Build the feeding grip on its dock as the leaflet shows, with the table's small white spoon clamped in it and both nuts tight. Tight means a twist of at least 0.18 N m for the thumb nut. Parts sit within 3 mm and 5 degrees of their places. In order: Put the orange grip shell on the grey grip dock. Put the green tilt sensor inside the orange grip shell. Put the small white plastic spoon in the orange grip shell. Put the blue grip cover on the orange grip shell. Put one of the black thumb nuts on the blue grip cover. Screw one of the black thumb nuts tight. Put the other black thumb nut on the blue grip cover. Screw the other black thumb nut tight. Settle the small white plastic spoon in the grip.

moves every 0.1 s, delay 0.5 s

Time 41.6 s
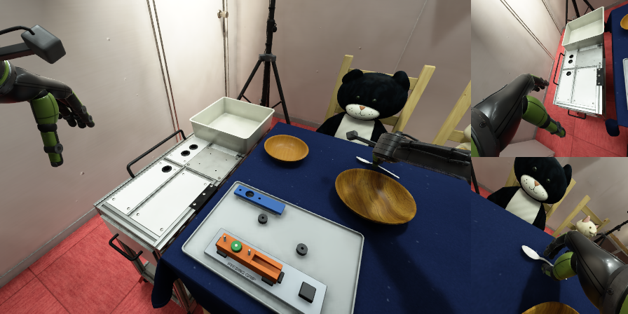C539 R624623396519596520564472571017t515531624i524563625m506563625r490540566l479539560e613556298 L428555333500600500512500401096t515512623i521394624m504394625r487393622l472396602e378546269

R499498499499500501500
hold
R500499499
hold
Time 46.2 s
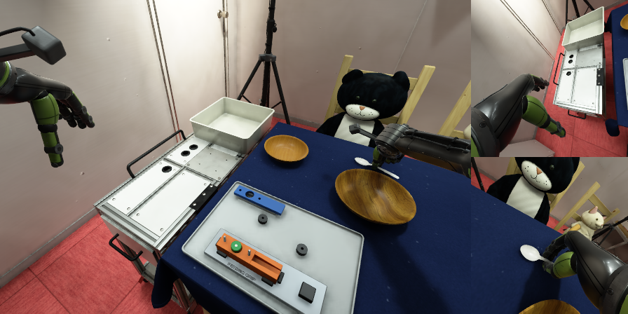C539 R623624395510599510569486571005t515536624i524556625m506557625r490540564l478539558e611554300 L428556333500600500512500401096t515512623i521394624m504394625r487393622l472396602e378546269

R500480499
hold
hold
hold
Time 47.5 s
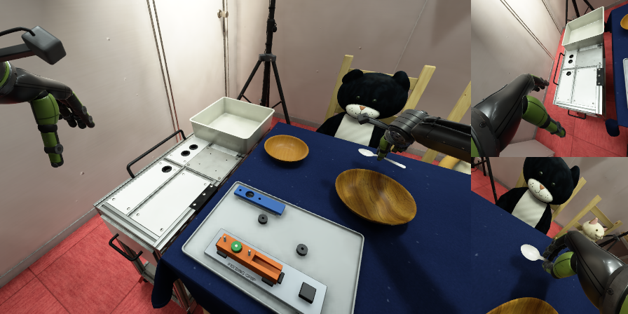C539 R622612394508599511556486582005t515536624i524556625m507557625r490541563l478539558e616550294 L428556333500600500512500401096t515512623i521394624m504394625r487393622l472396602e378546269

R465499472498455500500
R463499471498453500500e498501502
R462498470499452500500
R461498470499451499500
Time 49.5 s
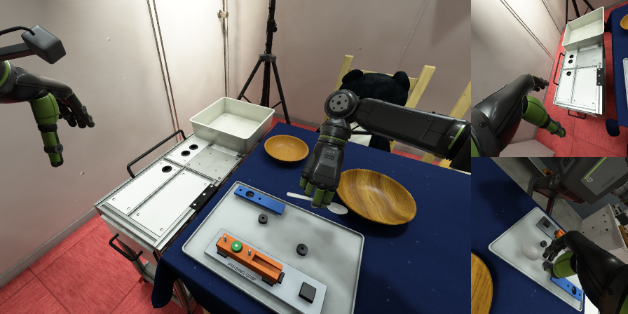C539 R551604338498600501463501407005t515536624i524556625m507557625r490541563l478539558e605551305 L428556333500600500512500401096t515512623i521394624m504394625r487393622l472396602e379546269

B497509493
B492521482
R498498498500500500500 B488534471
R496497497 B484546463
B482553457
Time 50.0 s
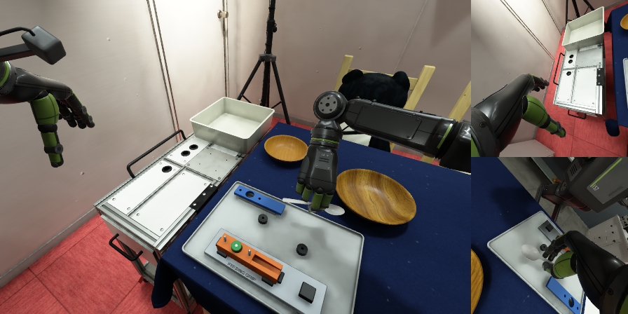C539 R549604336499600501471500404005t515536624i524556625m507557625r490541563l478539558e603551307 L428556333500600500512500401096t515512623i521394624m504394625r487393622l472396602e378546269

B480557453
B481557453
B482554456
B484547462
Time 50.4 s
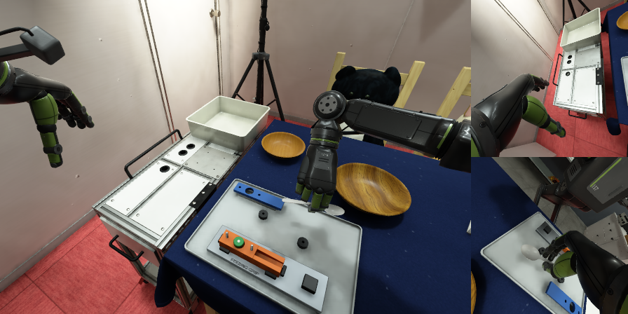C540 R548604336498600500471500404005t515536624i524556625m507557625r490541563l478539558e601551306 L428555333500600500512500401096t515512623i521394624m504394625r487393622l472396602e377546267

B487537469
B491525479
B496512490
hold
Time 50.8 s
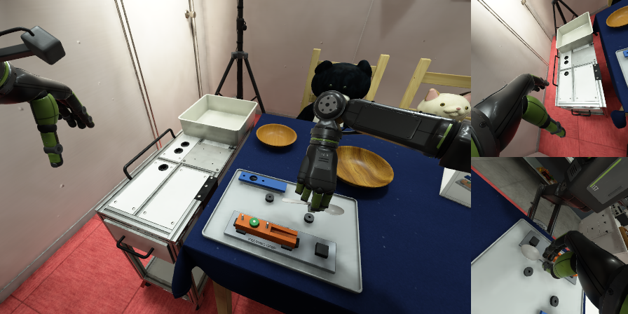C539 R549604337499600501471500404005t515536624i524556625m507557625r490541563l478539558e603551307 L428556333500600500512500401096t515512623i521394624m504394625r487393622l472396602e379547269

hold
hold
hold
hold
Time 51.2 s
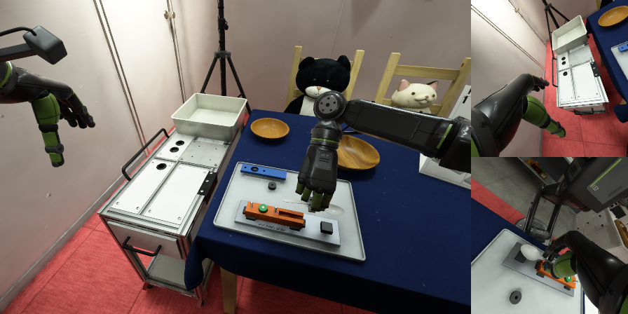C539 R550604337499600501471500404005t515536624i524556625m507557625r490541563l478539558e604551308 L429556333500600500512500401096t515512623i521394624m504394625r487393622l472396602e380546270

hold
hold
hold
R500510498
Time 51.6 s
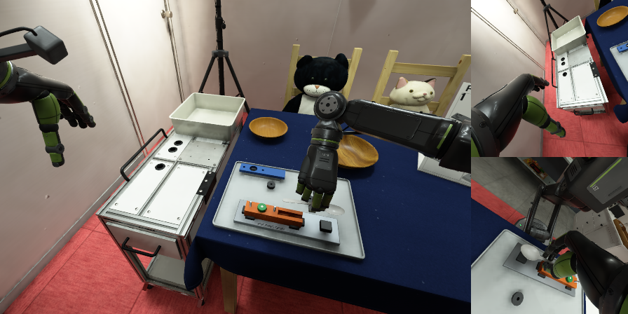C539 R549604336498600500471500404005t515536624i524556625m507557625r490541563l478539558e602551306 L428556333500600500512500401096t515512623i521394624m504394625r487393622l472396602e378546269

R500520496501499500500
R500522496
R500517498501500500500
R500509499501500500500
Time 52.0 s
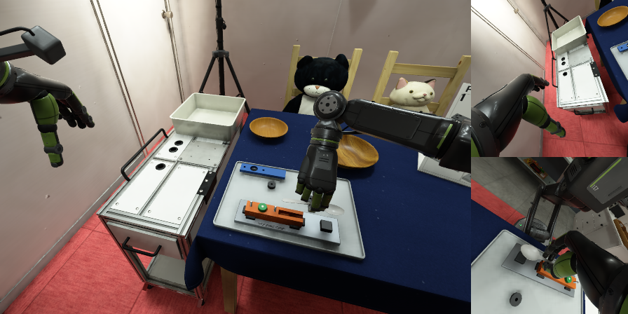C539 R549604336499600501471500404005t515536624i524556625m507557625r490541563l478539558e603551307 L428556333500600500512500401096t515512623i521394624m504394625r487393622l472396602e379546269

hold
hold
hold
R500500499500499499500
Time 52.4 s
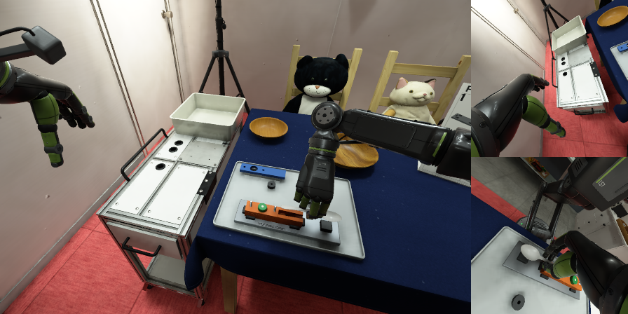C539 R549611336499600501472501404005t515536624i524556625m507557625r490541563l478539558e603554307 L428556333500600500512500401096t515512623i521394624m504394625r487393622l472396602e379546269

R500501500499498498500
R500503500499499498500
R500504499
R500503499
R500502499
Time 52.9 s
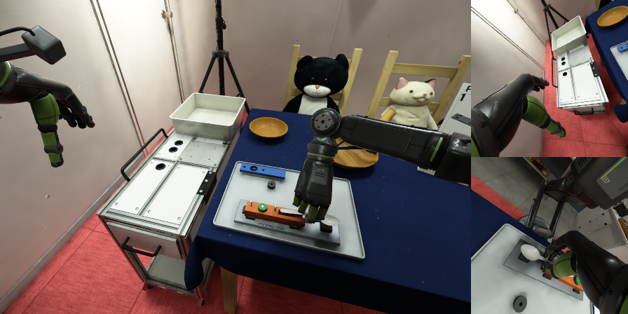C539 R549613336499600502472501404005t515536624i524556625m507557625r490541563l478539558e603555307 L428556333500600500512500401096t515512623i521394624m504394625r487393622l472396602e379546269

R501501500
hold
R500500499
R499500497
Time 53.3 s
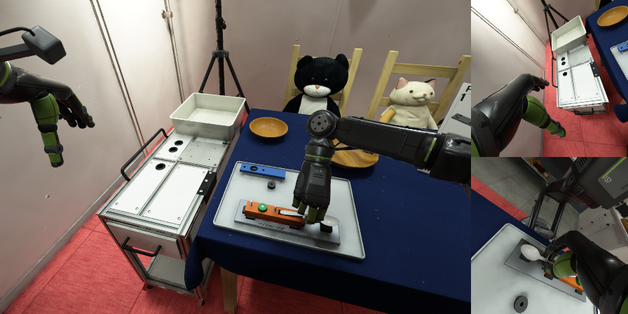C539 R549615336501600501474501404005t515536624i524556625m507557625r490541563l478539558e602556308 L428556333500600500512500401096t515512623i521394624m504394625r487393622l472396602e379546269

hold
R501499500
hold
hold
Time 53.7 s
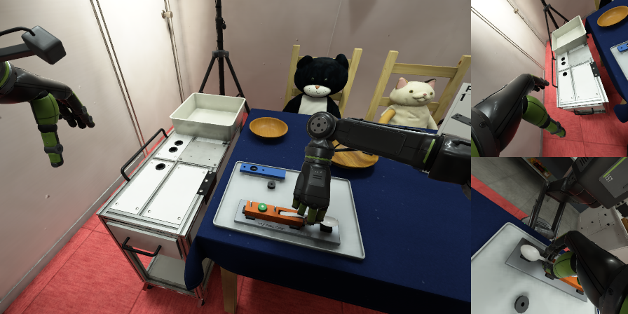C539 R549616336501600501474501404005t515536624i524556625m507557625r490541563l478539558e602556308 L428556333500600500512500401096t515512623i521394624m504394625r487393622l472396602e379546269

hold
R500500499
R500501499
R500502499
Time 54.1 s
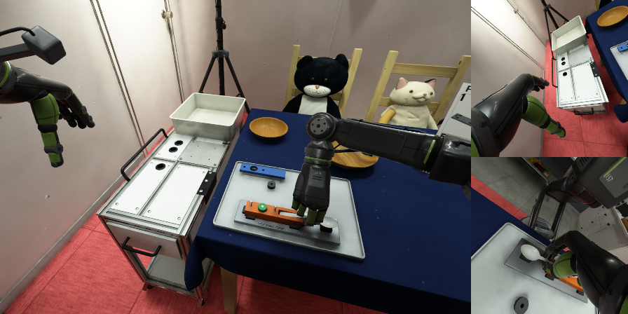C539 R549616336501600501473501404005t515536624i524556625m507557625r490541563l478539558e602556308 L428556333500600500512500401096t515512623i521394624m504394625r487393622l472396602e379546269

hold
R500500499
hold
hold
Rt501501500m500499500
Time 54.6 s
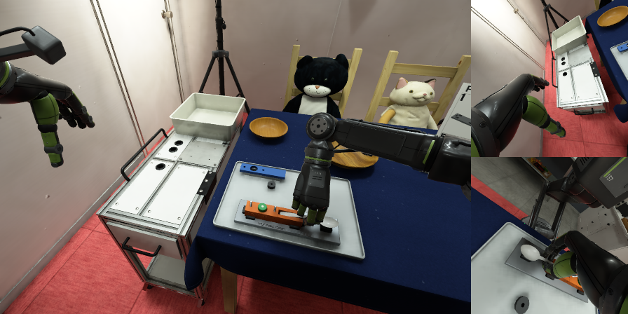C539 R549616336501600501474501404005t515536624i524556625m507557625r490541563l478539558e602556308 L428556333500600500512500401096t515512623i521394624m504394625r487393622l472396602e379546269

Rt499500500i500499500m500499500
Rt500498500i500502500m500502500
Rt500496500i500505500m500505500
Rt500496500
Ri500505500m500504500r500500501l500500501
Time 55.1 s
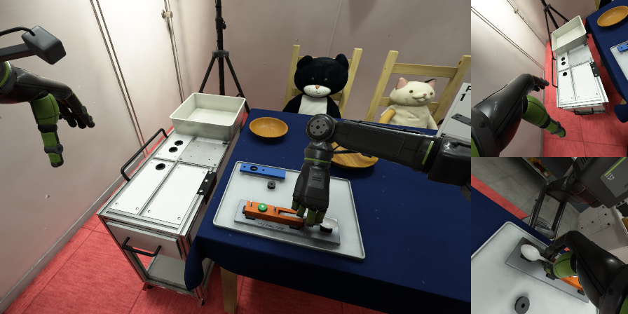C539 R549617336501600501474501404005t515536624i524556625m507557625r490541563l478539558e602557308 L428556333500600500512500401096t515512623i521394624m504394625r487393622l472396602e379546269

Rr500500502
hold
Rm500501500r500500502l501500501
hold
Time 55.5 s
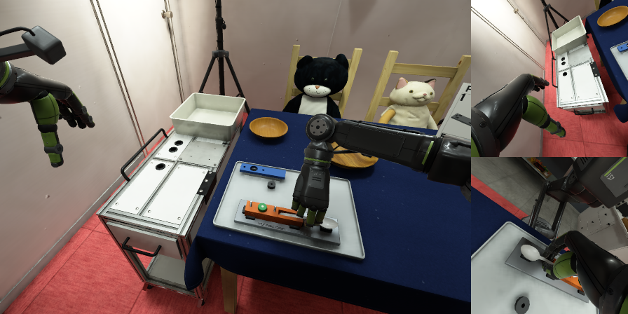C539 R549617336501600501474501404011t515533624i524559625m507559625r490541563l478539558e602557308 L428556333500600500512500401096t515512623i521394624m504394625r487393622l472396602e379546269

Rr500499501
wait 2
R500490499t500488500i500512500m500512500e500493500 Le500500500
R500480499500502500500
R500476501500511500500t500489500
R498478504500523500500i500504500
R494480512500535500500
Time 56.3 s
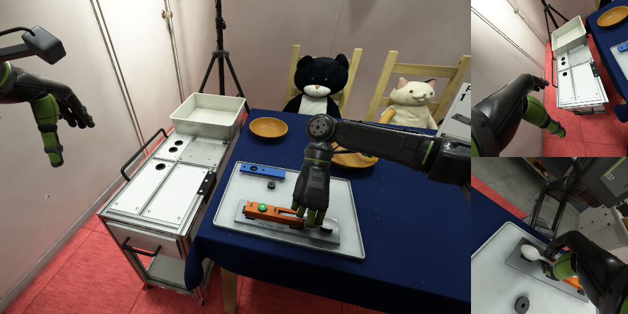C539 R549617336501600501474501404016t515531624i524562625m507563625r490540566l479539559e602557308 L428556333500600500512500401096t515512623i521394624m504394625r487393622l472396602e379546269

R490483521500542501500e510492491
R488488527499545501500 L500499499
R487493530500546500500
R486497530500546500500
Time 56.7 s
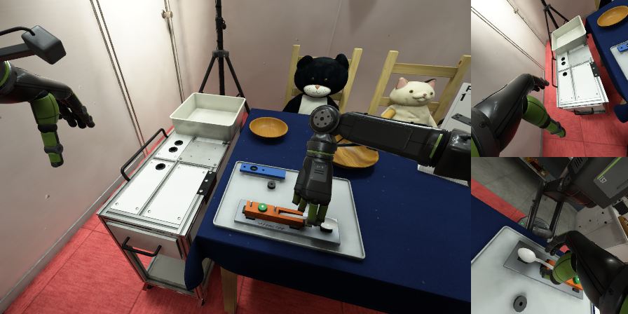C539 R549611336501600501467501406038t515520624i524573625m507574625r490540566l479539559e603553307 L428556333500600500512500401096t515512623i521394624m504394625r487393622l472396602e379546269

R485499530501546501500e507495493
R485499531501546501500e504490495
R486499531501546500500
R486500530501545500500
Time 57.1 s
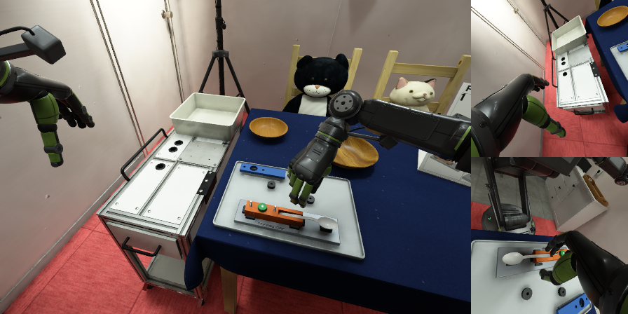C539 R545604344501600500420501440041t515519624i524575625m507575625r490540566l479539559e607551303 L428555333500600500512500401096t515512623i521394624m504394625r487393622l472396602e379546269

R485499529501544501500e490479505
R485499527501541501500e483473509
R487499525501539500500e476471512
R488502523500537499500e473479514
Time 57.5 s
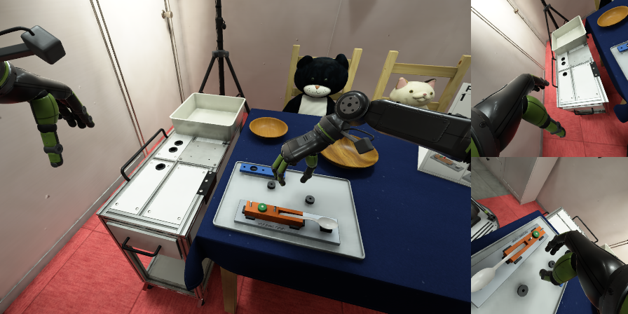C539 R539603358501600499400501504041t515519624i524575625m507575625r490540566l479539559e609549301 L428555333500600500512500401096t515512623i521394624m504394625r487393622l472396602e378546269

R489505523501537499500e473495517
R489509523501537499500e470502519
R491518519501540499500
R493525515500543499500
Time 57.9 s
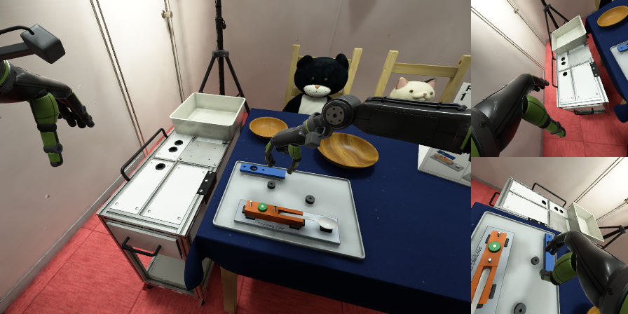C539 R532603372499600499428500570041t515519624i524575625m507575625r490540566l479539559e602538305 L428555333500600500512500401096t515512623i521394624m504394625r487393622l472396602e378546269

R496523509501536499500
R499517502501525498500
R501509499500513498500
Re492500503
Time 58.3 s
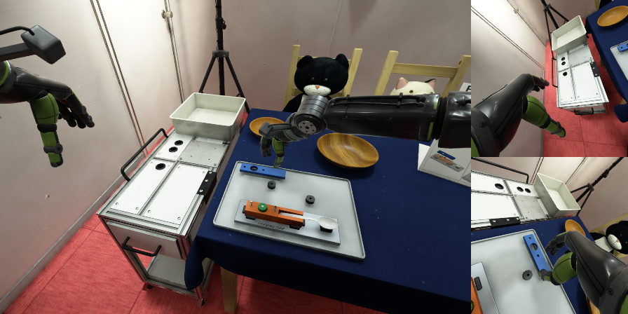C539 R528605381499600500469500595041t515519624i524575625m507575625r490540566l479539559e593536310 L428555333500600500512500401096t515512623i521394624m504394625r487393622l472396602e379546269

hold
R500499499501500500500
hold
hold
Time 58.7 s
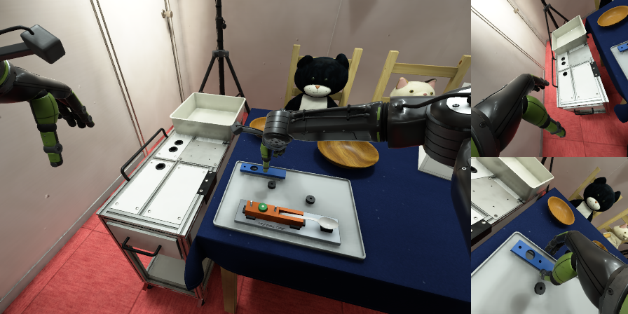C539 R526614385500600501520499598041t515519624i524575625m507575625r490540566l479539559e580540317 L428555333500600500512500401096t515512623i521394624m504394625r487393622l472396602e379546269

hold
hold
R501501500
R502504500
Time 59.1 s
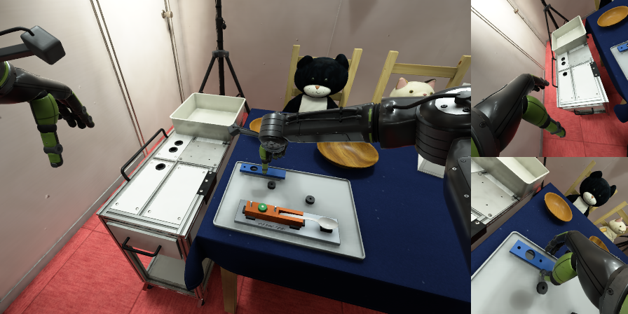C539 R526615385501600501524499597041t515519624i524575625m507575625r490540566l479539559e578540317 L428556333500600500512500401096t515512623i521394624m504394625r487393622l472396602e379546269

R502508500
R501512499
R500511499
R500507499
R501503499
hold
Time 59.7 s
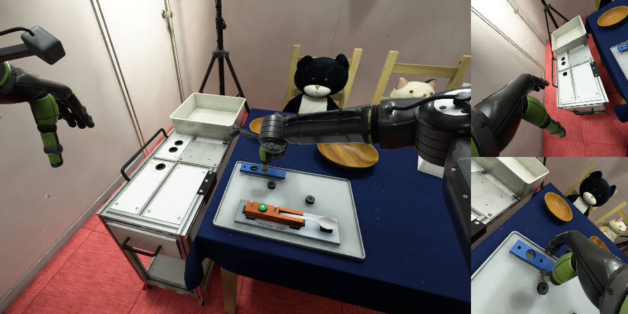C539 R526616385501600501523499597041t515519624i524575625m507575625r490540566l479539559e579540318 L428556333500600500512500401096t515512623i521394624m504394625r487393622l472396602e379546269

hold
hold
Rt500506500i500490500m500490500
hold
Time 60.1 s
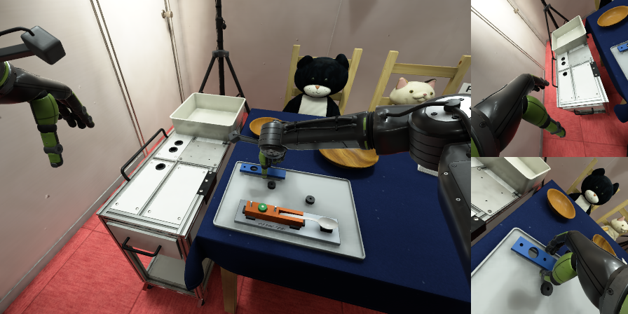C539 R526621385501600501523499597041t515519624i524575625m507575625r490540566l479539559e578543318 L428556333500600500512500401096t515512623i521394624m504394625r487393622l472396602e379546269

Rt500506500i500495500m500495500
Rt500502500
Rt501509498i499498499m499498499r500500499l500500499
Rt502515497i499494499m499494498r500500497l500500497
Rt502518496i499491498m499491497
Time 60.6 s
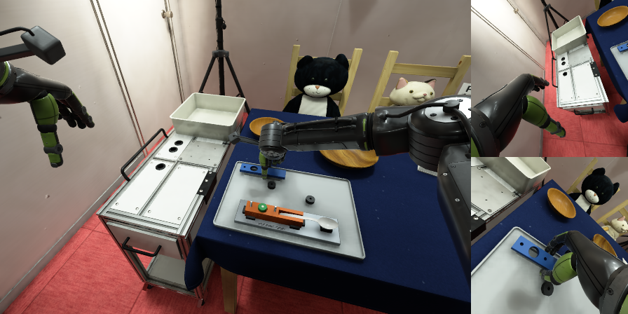C539 R526621385501600501523499597034t515521624i524570625m507570625r490540566l479539559e578543318 L428556333500600500512500401096t515512623i521394624m504394625r487393622l472396602e379546269

Rt501516496r500500497
Rt501517496i499489498m500490497r500500497l501501498
Rl501501498
Rr500500497l501501498
Ri498491497m500491497r500500497l500500498
